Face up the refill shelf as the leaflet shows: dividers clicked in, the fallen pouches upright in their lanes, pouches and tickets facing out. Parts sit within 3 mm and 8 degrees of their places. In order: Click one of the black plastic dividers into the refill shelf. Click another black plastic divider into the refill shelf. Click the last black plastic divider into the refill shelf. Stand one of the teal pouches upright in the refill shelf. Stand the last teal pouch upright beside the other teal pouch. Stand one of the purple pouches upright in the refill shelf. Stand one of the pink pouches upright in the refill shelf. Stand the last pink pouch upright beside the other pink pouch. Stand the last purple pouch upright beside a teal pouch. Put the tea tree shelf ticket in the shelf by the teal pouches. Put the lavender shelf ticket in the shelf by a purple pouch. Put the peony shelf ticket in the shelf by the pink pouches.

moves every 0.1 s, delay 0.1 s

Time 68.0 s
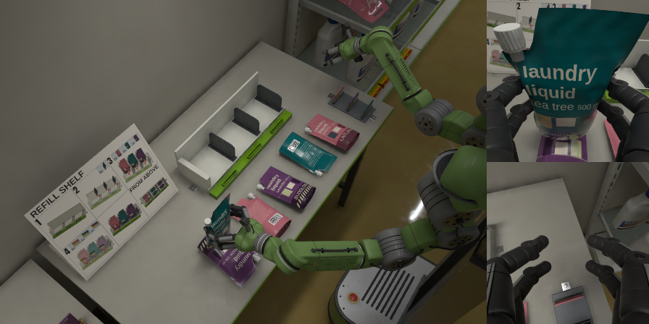C556 R586799578457571556579499562046t519470647i518531647m482531647r482470647e657786487 L484801402424531557560500580077t518547647i518454646m482453647r482546647e606797378

L504489556
L508490556
L512493555
L516495555
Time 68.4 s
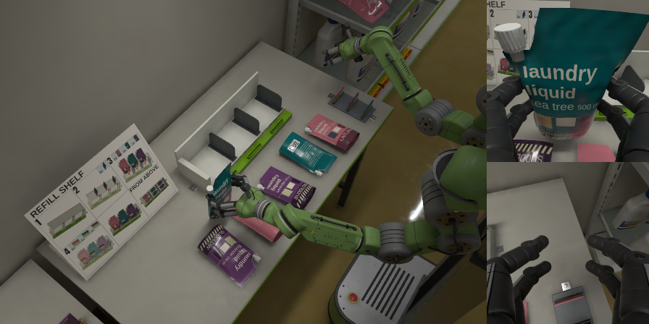C556 R586799577457571556579499562046t519470647i518531647m482531647r482470647e657786487 L485797429424531557560500580077t518547647i518454646m482453647r482546647e607796382

L520497554
L524498553
L527499551
L530502548501501500500
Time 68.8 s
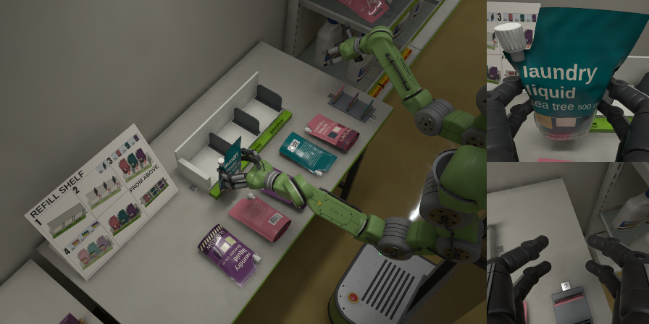C556 R586799578457571556579499562046t519470647i518531647m482531647r482470647e657786487 L493797452424531557560500580077t518547647i518454647m482453647r482546647e609795385

L533504546
L537507544
L539509542
L539511539
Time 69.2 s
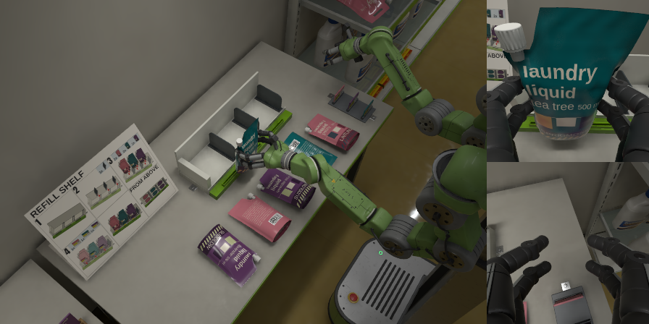C556 R586799578457571556579499562046t519470647i518531647m482531647r482470647e657786487 L507800472424531557560500580077t518547647i518454647m482453647r482546647e612795386

L535511538
L517510536500501500500
L494508535
L476505531
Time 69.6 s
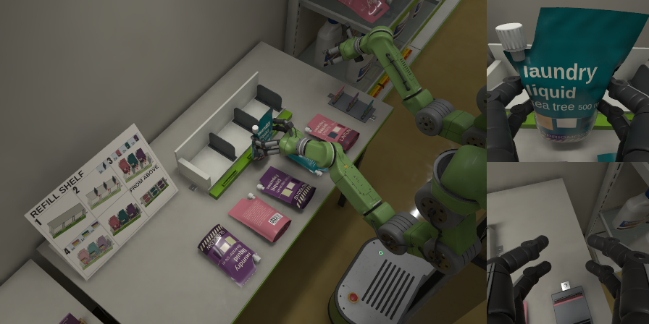C556 R587799578457571556579500562046t519470647i518531647m482531647r482470647e657786487 L518805488424531558561500579077t518547647i518454647m482453647r482546647e612796390

L467504528
L464502526
L464501525
L464501524
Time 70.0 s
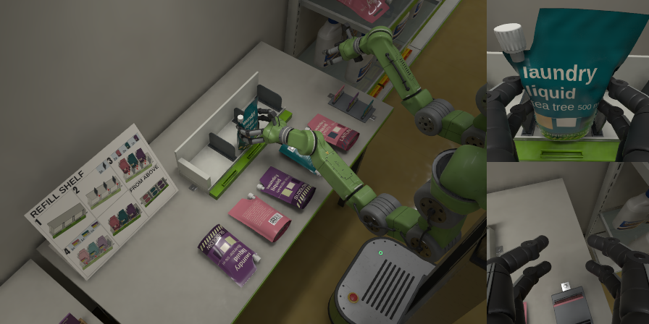C556 R586799578457571556579499562046t519470647i518531647m482531647r482470647e657786487 L504808502425531558561500579077t518547647i518454647m482453647r482546647e602794403

L465501523
L470500519
L477499513
L488499505
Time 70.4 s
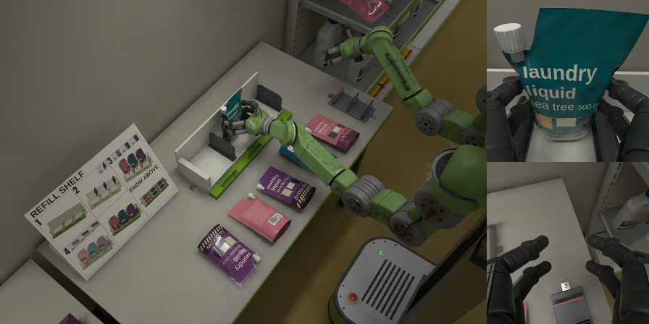C556 R586799578457571556579500562046t519470647i518531647m482531647r482470647e657786487 L491809512425531558561500579077t518547647i518454647m482453647r482546647e590789416

hold
L500497497
hold
hold
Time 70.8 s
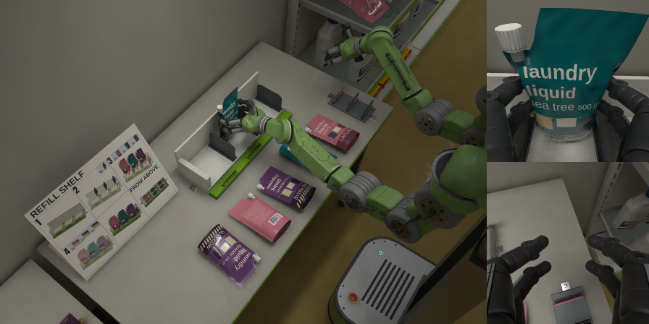C556 R586799578457571556579500562046t519470647i518531647m482531647r482470647e657786487 L489809513425531558561500579077t518547647i518454647m482453647r482546647e587787418

hold
L499504497500501501500
L498508496500502501500
L498510496501502500500
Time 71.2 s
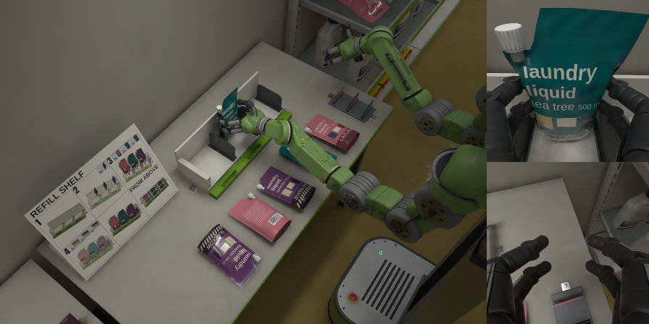C556 R586799578457571556579500562046t519470647i518531647m482531647r482470647e657786487 L488810513425531558561500579077t518547647i518454647m482453647r482546647e587787418

L499507498
L501508498500501500500
L501506498
L501502498
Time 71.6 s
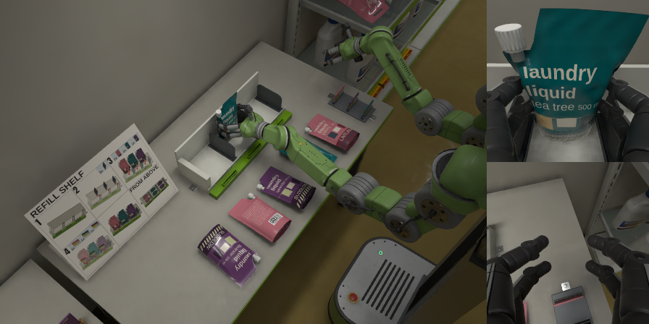C556 R586799578457571556579500562046t519470647i518531647m482531647r482470647e657786487 L488815512426531560563500577077t518547647i518454647m482453647r482546647e586788417

hold
hold
L501500499
hold
hold
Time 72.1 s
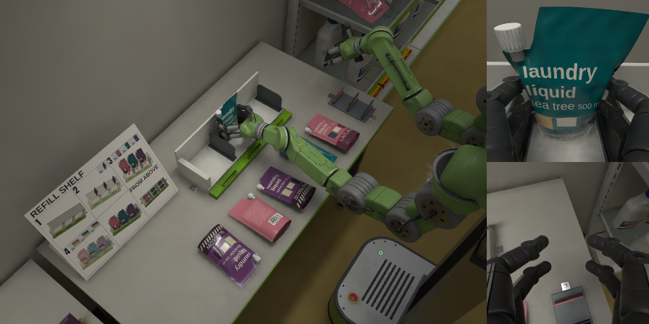C556 R587799578457571556579500562046t519470647i518531647m482531647r482470647e657786487 L488815512426530560563500577077t518547647i518454647m482453647r482546647e586788417

L501500498t500497500i500504500m500504500r500497500
L502499498t500503501i500497501m500498501r500503501
Lt500510500i500489500m500490500r500511500
L501499498t500512500i500486500m500487500r500514500
Lt500510499i500488499m500488499r500513499
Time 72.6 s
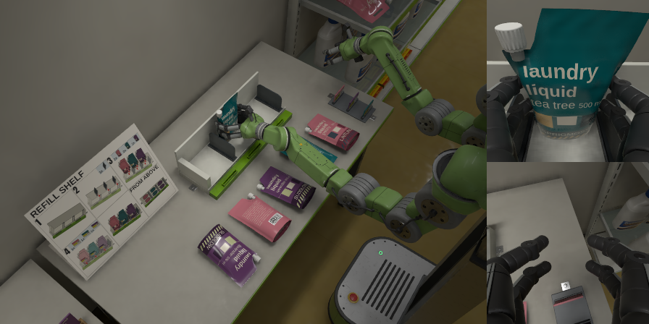C556 R587799578457571556579500562046t519470647i518531647m482531647r482470647e657786487 L488816512426531560563500577091t518554647i518447647m482447647r482552647e586788417

Li500493499m500493499r500507499
Lt500502500i500498500m500498500
hold
Lt500499500
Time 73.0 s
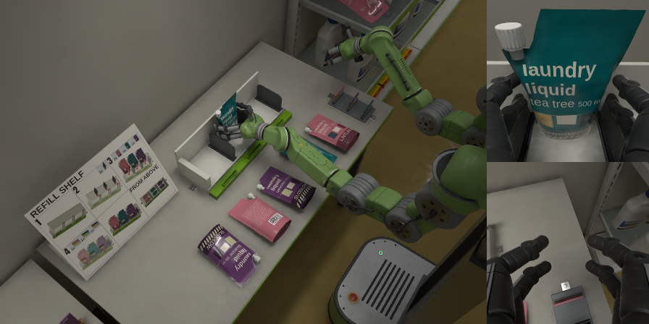C556 R587799578457571556579500562046t519470647i518531647m482531647r482470647e657786487 L488816512426531560563500577107t518562647i518438646m482438647r482561646e586788417

L502499498
L508496493
L515493488
L519490484
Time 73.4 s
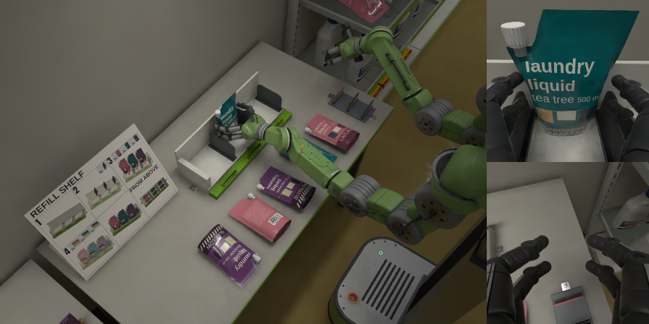C556 R586799578457571555579500562046t519470647i518531647m482531647r482470647e657786487 L490815510426531560563500577106t518561647i518439647m482439647r482561646e588789416

L519489483
L520485483
L521483482
L519484484
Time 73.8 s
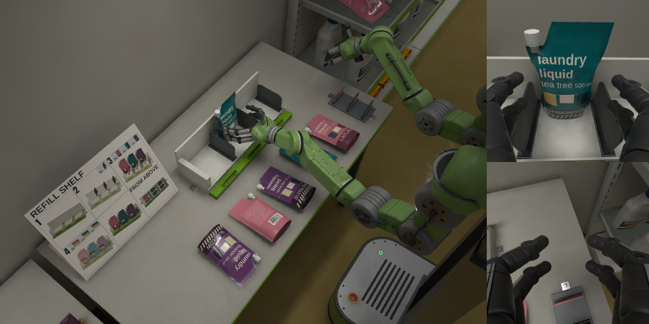C556 R587799578457571556579500562046t519470647i518531647m482531647r482470647e657786487 L497811504426531560563500577106t518561647i518439647m482439647r482561646e595792408

L515487488
L508492494
hold
L500500499
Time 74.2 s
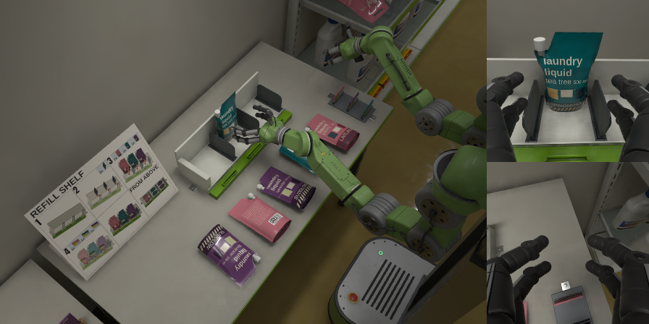C556 R587799578457571556579500562046t519470647i518531647m482531647r482470647e657786487 L504805499426531560563500577106t518561647i518439647m482439647r482561646e600793403

hold
hold
hold
L501499498
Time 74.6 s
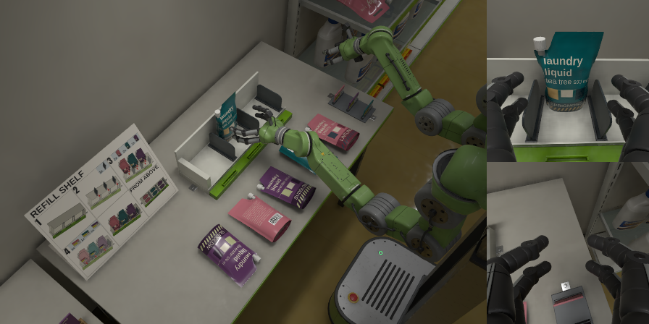C556 R586799578457571556579500562046t519470647i518531647m482531647r482470647e657786487 L503806499426531560563500577106t518561647i518439647m482439647r482561646e600793403

hold
hold
hold
L505501498496505503500t500506500i500494500m500494500r500506500
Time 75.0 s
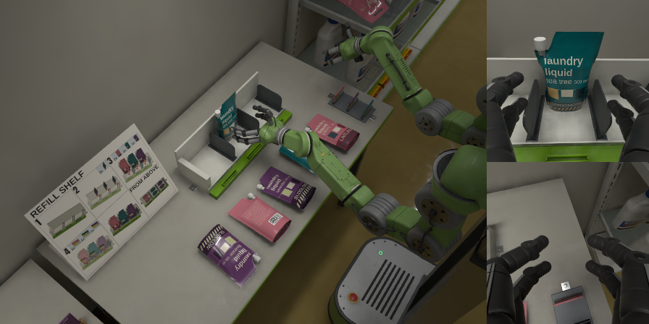C556 R587799578457571556579500562046t519470647i518531647m482531647r482470647e657786487 L504806499426531560563500577106t518561647i518439647m482439647r482561646e600793403

L510502497492511506500t500509500i500491500m500491500r500509500
L515503496488517509500i500493500r500507500
L518504495485521511500
L519505495483523512500
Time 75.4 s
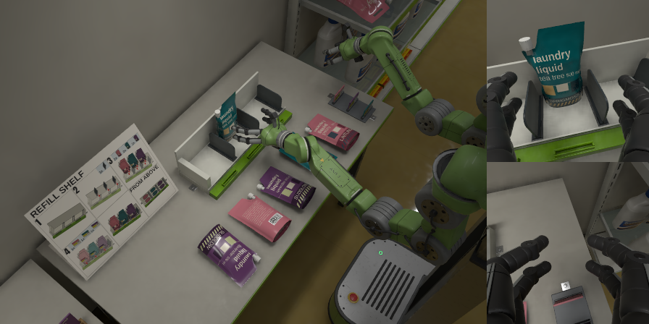C556 R587799578457571556579500562046t519470647i518531647m482531647r482470647e657786487 L507807499433532567573513567122t518569647i518431647m482431647r482569646e602793400

L520505496483525513500
L521505497483526513500
L521506496482525512500
L521504496482525513500
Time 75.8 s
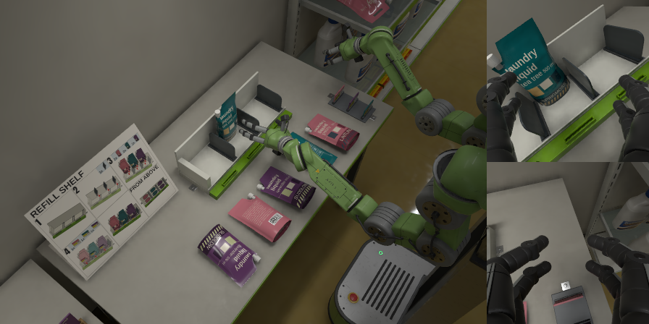C556 R587799578457571556579500562046t519470647i518531647m482531647r482470647e657786487 L517810497454541579586544527123t518570647i518430647m482430647r482570646e603794396

L520504497482525513500
L520504497482526512500
L521505497481525512500
L521506497481525512500
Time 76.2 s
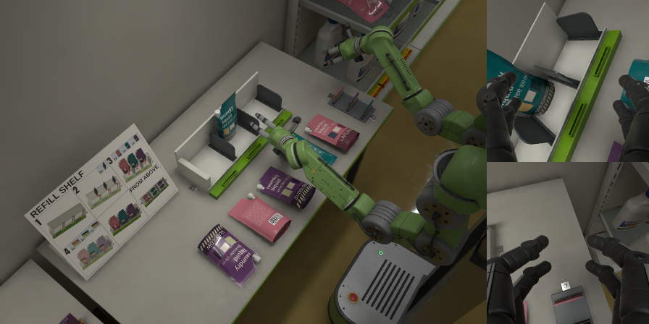C556 R587799578457571556579500562046t519470647i518531647m482531647r482470647e657786487 L525812496472553580579560489123t518570647i518430647m482430647r482570646e601793397

L521505497482525512500
L521505497482525512500
L522505498481525513500
L522504498481525513500
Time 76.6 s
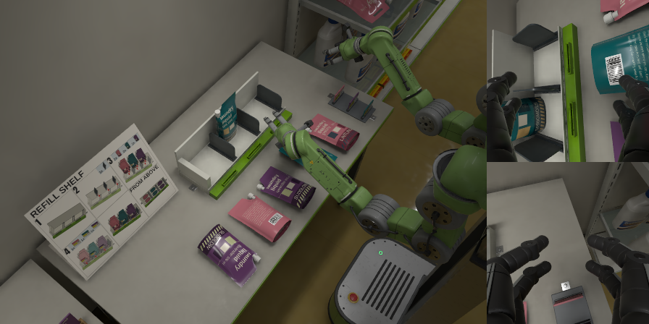C556 R587799578457571556579500562046t519470647i518531647m482531647r482470647e657786487 L535815495488569571556564447123t518570647i518430647m482430647r482570646e598790400

L521505497481525512500
L521505498481525512500
L522504498482525513500
L523505498482524513500
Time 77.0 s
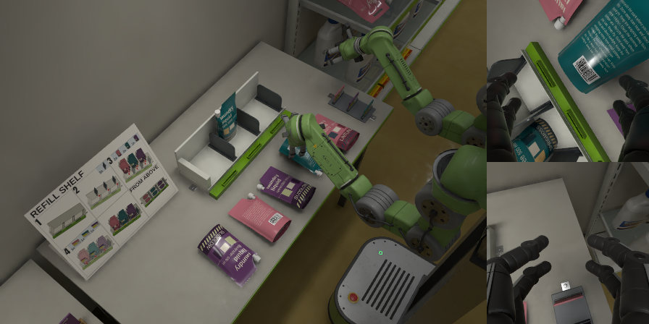C556 R587799578457571556579500562046t519470647i518531647m482531647r482470647e657786487 L545818494496586550514550415123t518570647i518430647m482430647r482570646e596786406

L523505498482524512500
L523505498482524512500
L522505498482524512500
L521506498483523512500
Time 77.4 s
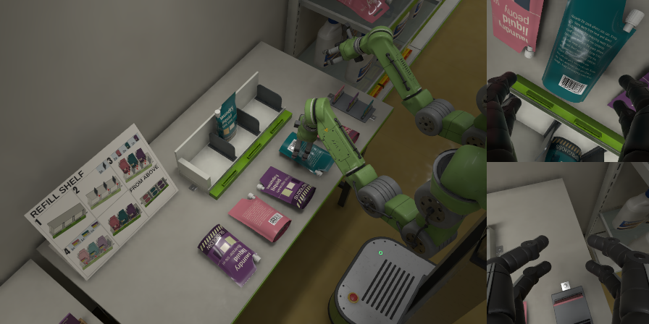C556 R587799578457571556579500562046t519470647i518531647m482531647r482470647e657786487 L554821493493596528474526407123t518570647i518430647m482430647r482570646e598783412

L518504499485520510500
L514504498489515508500
L510502499493510506500
L506501498496505503500
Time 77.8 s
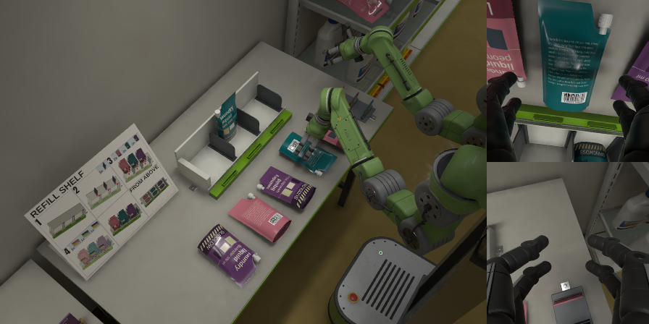C556 R587799578457571556579500562046t519470647i518531647m482531647r482470647e657786487 L561823492485598512448503415123t518570647i518430647m482430647r482570646e602782417

hold
hold
hold
hold
L500510498502501502500
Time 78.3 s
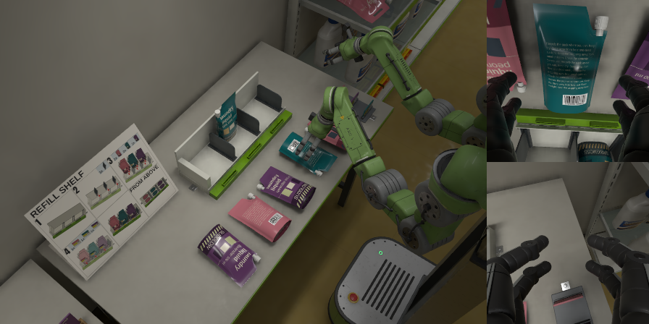C556 R587799578457571556579500562046t519470647i518531647m482531647r482470647e657786487 L562823492484598510445500416123t518570647i518430647m482430647r482570646e603782417

L500521498504501505500
L500526497505501507500
L500525497505501507500
L500524498505501507500
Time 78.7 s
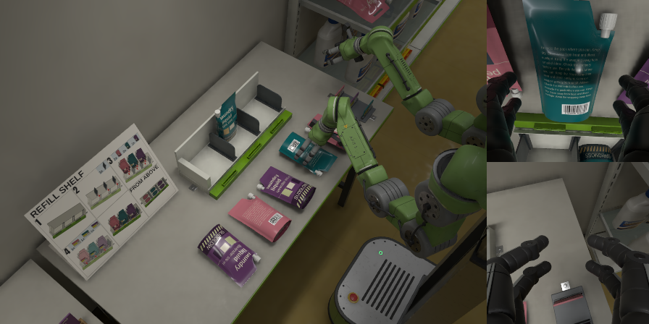C556 R587799578457571556579500562046t519470647i518531647m482531647r482470647e657786487 L561832492477596516444500417123t518570647i518430647m482430647r482570646e605787413

L501522499505500506500t500497500i500502500m500502500r500496500
L501520499504500505500t500491500i500508500m500508500r500491500
L501517498503500505500t500488500i500511500m500511500r500487500
L501510498t500490500i500511500m500511500r500488500
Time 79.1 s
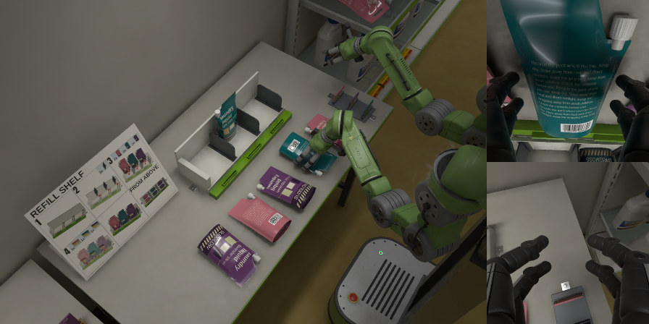C556 R587799578457571556579500562046t519470647i518531647m482531647r482470647e657786487 L561841492470593521444500417112t518563647i518435647m482435647r482563646e609793408

L501503499t500494500i500511499m500511499r500488500
Lt500495500i500511499m500511499r500489500
Lt500494500i500511500m500511500r500494500
Lt500492500i500506500m500506500r500494500
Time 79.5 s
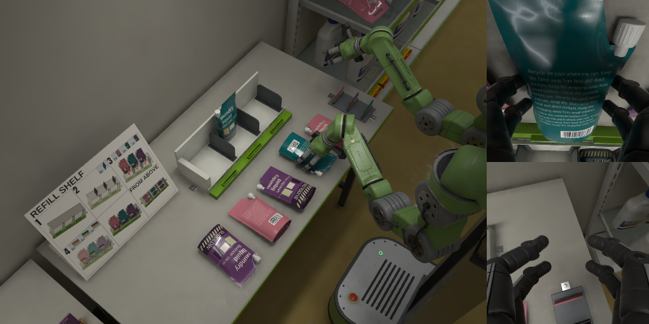C556 R587799578457571556579500562046t519470647i518531647m482531647r482470647e657786487 L561843492468592522444500417094t518557647i518447646m482446646r482553646e610795406

Lt500491500i500506500m500506500r500494500
Lt500501501i500504501m500504501r500495501
Lt500497501i500511501m500511501r500489501
L500499499501500500500t500494500i500515500m500515500r500485500
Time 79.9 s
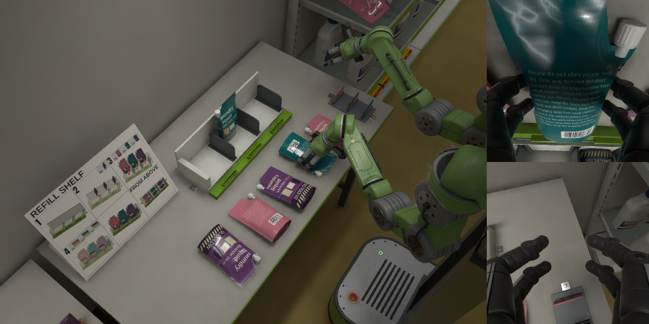C556 R587799578457571556579500562046t519470647i518531647m482531647r482470647e657786487 L561843492468592522444500417088t518554647i518450646m482448646r482551646e610795406

hold
Lt500493500i500512499m500513499r500487499
Lt500493500i500512499m500512499r500487499
Lt500492500i500512499
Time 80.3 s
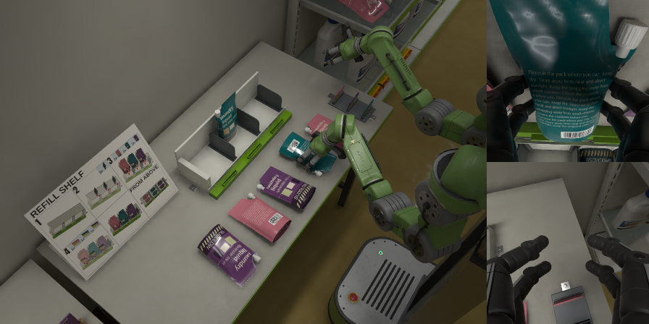C556 R587799578457571556579500562046t519470647i518531647m482531647r482470647e657786487 L561843492468592523444501417078t518550647i518456646m482456646r482545646e610795406

hold
Lt500494500i500509500m500508500r500491500
Lt500496500i500507500m500506500r500493500
Lt500497500i500505500m500505500r500494500
Lm500505500r500495500
Lt500497500i500504500m500504500
Lt500498500r500495500
Lm500504500r500495500
L501499499499500499500i500505500
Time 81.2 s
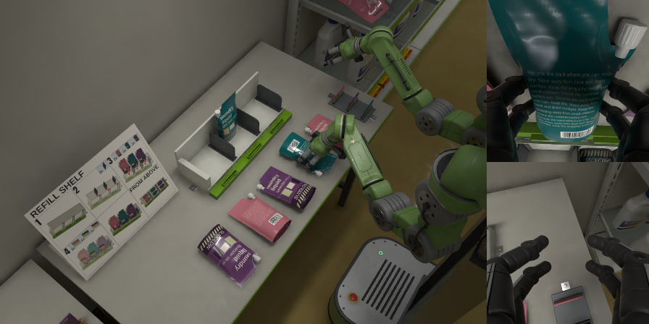C556 R587799578457571556579500562046t519470647i518531647m482531647r482470647e657786487 L561843492468592523444501417076t518549646i518457646m482456647r482545647e610795406

L500494502496497494500m500504500r500495500
L500489505493494488500i500505500
L500483508491492482500
L500479509490490479500
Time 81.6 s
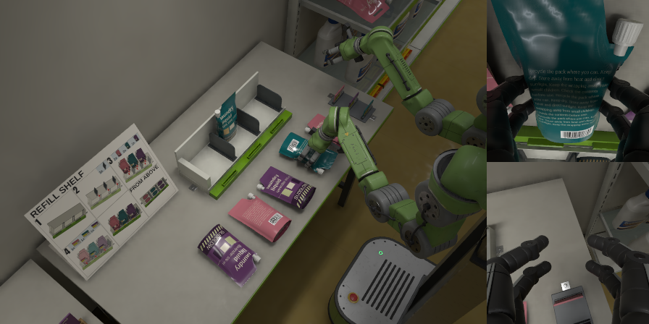C556 R587799578457571556579500562046t519470647i518531647m482531647r482470647e657786487 L561841492475595516448501415077t518549647i518457647m482455647r482545647e607792412

L500476510490489478500e470463540
L500477509491487478500r500495500
L499479508493485479500i500504500
L500480507495483480500
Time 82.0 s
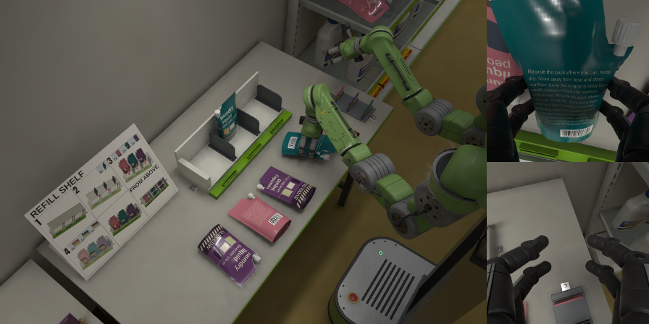C556 R587799578457571556579500562046t519470647i518531647m482531647r482470647e657786487 L562833497508600499466502406077t518549647i518457647m482455647r482545647e595777428

L501481507496482480500
Re499499501 L500482506497482480500i500505500e473476515
Re499498501 L500484505499481481500i500506500r500494500e476488508
Re499498501 L500486502500481482500m500506499e479496500
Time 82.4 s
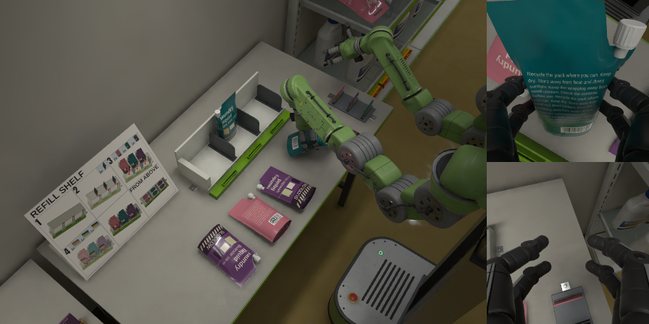C556 R587799578457571555579500562046t519470647i518531647m482531647r482470647e657786487 L563826500536593499492502400077t518549647i518456647m482455647r482546647e584763436

L501489499502481482500r500493499e484501492
L501491495503480483500e488506485
L501492492504479483500m500505500
L502494491505479484500r500494500e498516475
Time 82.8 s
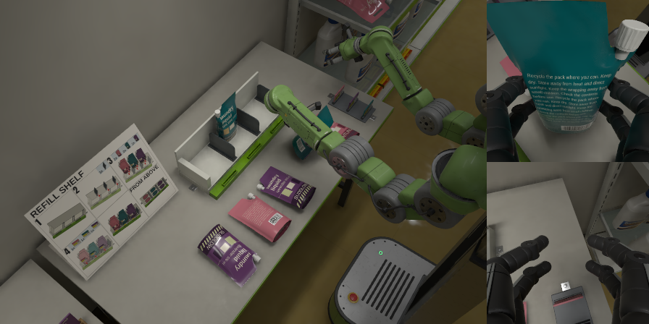C556 R587799578457571555579500562046t519470647i518531647m482531647r482470647e657785487 L564821501557581515522502402076t518549646i518457647m482456646r482545647e578764433

Re498503502 L502496490506479484500m500504500e502524471
L502496489507479484500i500504500r500495500e506525470
L503498486509480484500e510526467
L503499483510481484500
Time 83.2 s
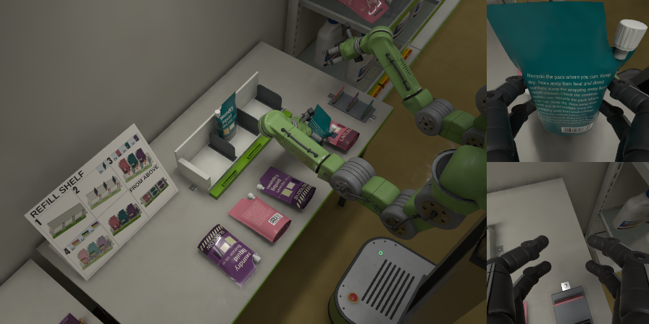C556 R586799578457571555579500562046t519470647i518531647m482531647r482470647e657786487 L565820498565564540551502414076t518549646i518457647m482455647r482546647e579773420

L504501480512482484500
L503501479513482485500
L503502479512484487500
L502504482510487489500
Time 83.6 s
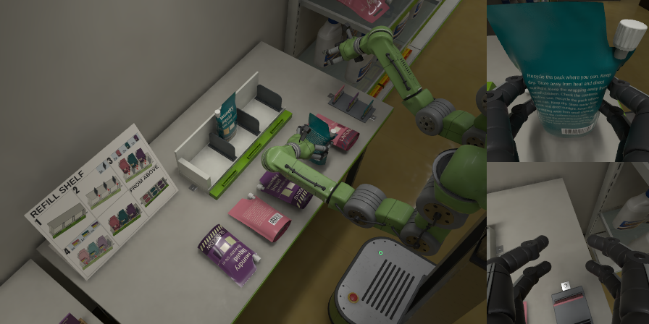C556 R587799578457571555579500562046t519470647i518531647m482531647r482470647e657785487 L566820492563544564571502429077t518549646i518457647m482455647r482546647e588784405

L501508488506492493500
L500510494503497497500
L500506498
hold
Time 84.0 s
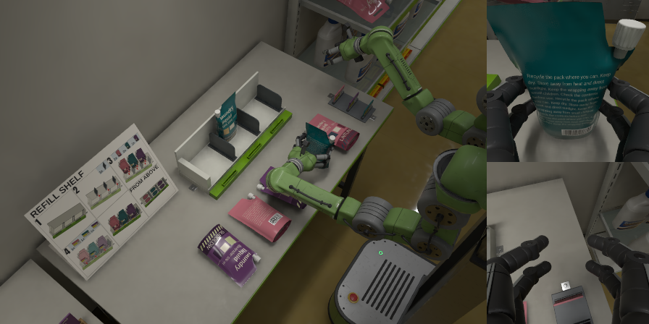C556 R587799578457571556579500562046t519470647i518531647m482531647r482470647e657785487 L566823487558531576579500439077t518549646i518457647m482455647r482546647e593789398

hold
hold
L500500498t500498500m500504500
L499500498t500503501i500497501m500497501r500502501
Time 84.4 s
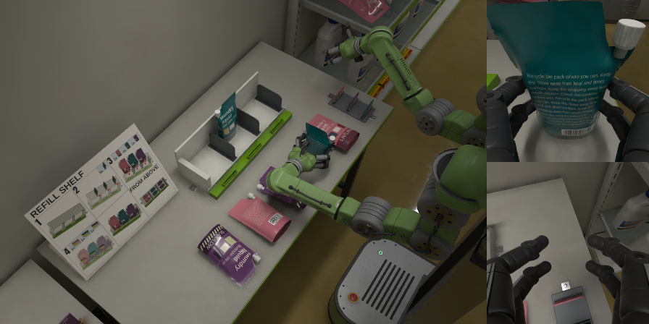C556 R587799578457571556579500562046t519470647i518531647m482531647r482470647e657785487 L566823487558531576579500439077t518549646i518457647m482455647r482546647e593789398

Lt500513501i500484501m500485501r500514501
Lt500518500i500476499m500477500r500522499
L501499498t501515499i500477498m500479499r500520498
Lt501510499i500487498m500488499
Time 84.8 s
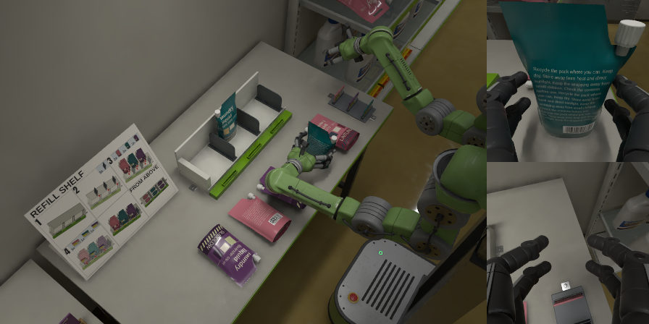C556 R587799578457571556579500562046t519470647i518531647m482531647r482470647e657785487 L565824487558531576579500439103t518561647i518443648m482442648r482558648e593789398

Lr500505499
Lt500502500r500501500
Lt500499500
L500499498
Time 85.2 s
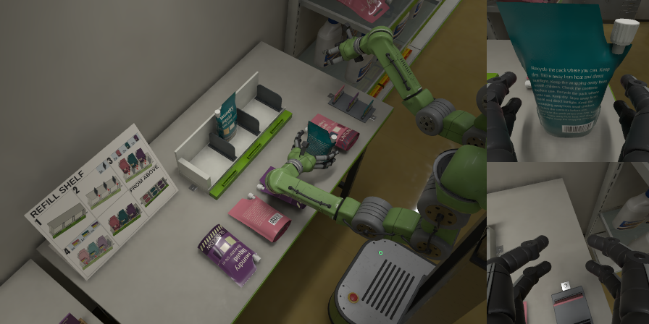C556 R587799578457571556579500562046t519470647i518531647m482531647r482470647e657785487 L565824486558531575579500439125t519571647i518430646m482430647r482571646e593789398

L495497492
L490494486
L487492482
L487492480
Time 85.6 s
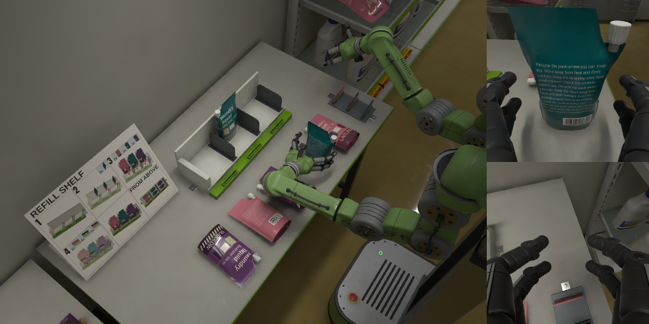C556 R587799578457571556579500562046t519470647i518531647m482531647r482470647e657785487 L563822484558531576579500439124t519570647i518430646m482430647r482570646e592788397

L485491478
L484490477
L485491480
L489494484
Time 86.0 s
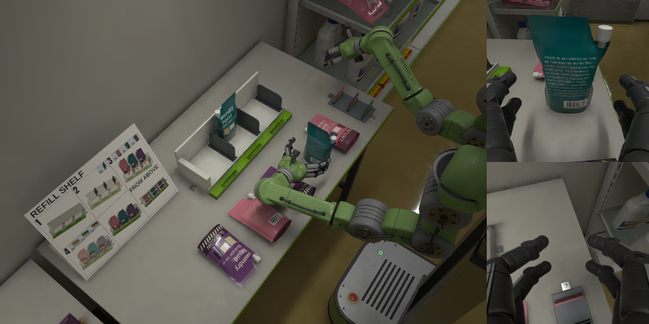C556 R587799578457571556579500562046t519470647i518531647m482531647r482470647e657785487 L556818474558531576579500439124t519570647i518430646m482430647r482570646e589786395

L495496491
hold
hold
hold
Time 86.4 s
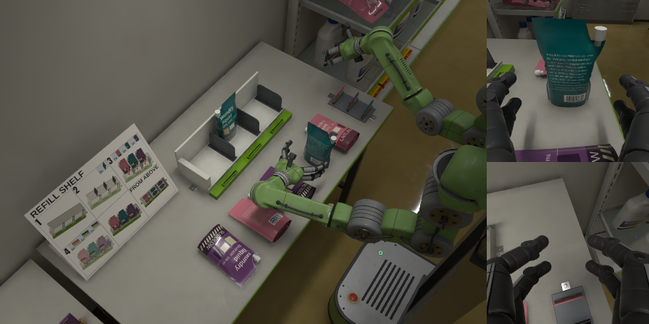C556 R586799578457571556579500562046t519470647i518531647m482531647r482470647e657785487 L553817471558531576579500439124t519570647i518430646m482430647r482570646e588785394

hold
hold
L500500500
hold
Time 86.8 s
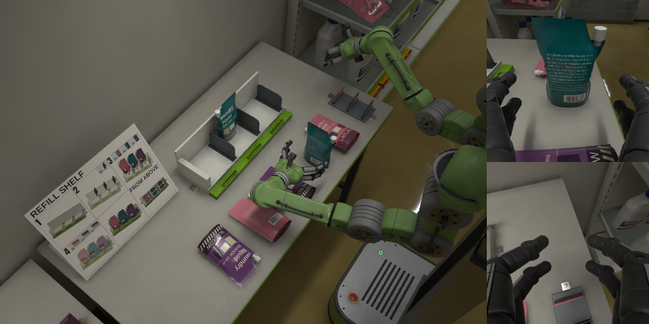C556 R586799578457571556579500562046t519470647i518531647m482531647r482470647e657785487 L554817471558531575579500439124t519570647i518430646m482430647r482570646e587785394

hold
hold
R501500498500499500500i500499500
R501502490500492502500t500494500i500505500m500505500r500494500
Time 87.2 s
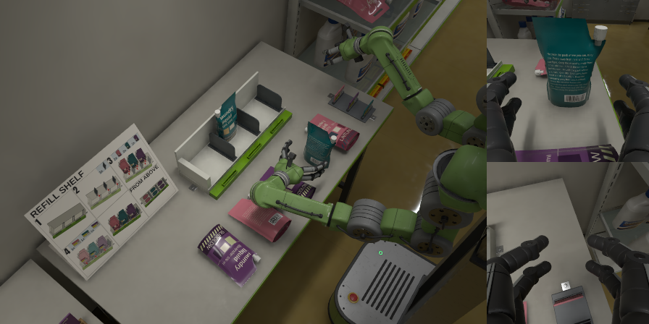C556 R586799578457571556579500562046t519470647i518531647m482531647r482470647e657785487 L553817471558531575579500439124t519570647i518430646m482430647r482570646e587785394

R502504480500485505500t500488500i500511500m500511500r500489500
R503507471500477507500t500484500i500516500m500516500r500484500
R502509464500470509500t500483500i500518500m500518500r500482500e520514487
R502510460499467510500t500483500i500518500m500519500r500481500e518514491 Le499501500
